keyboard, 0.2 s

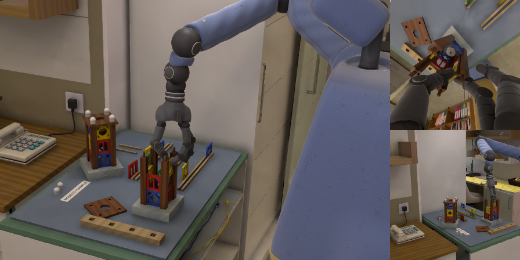R -49 740 1499, -5 98 -21, 93 12 35, 22, tips 0 -12 176, 15 57 178, -15 8 177. Base. Camera 930, 1 39 92, 100 -4 0

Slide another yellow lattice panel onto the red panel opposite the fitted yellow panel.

> f24 x15
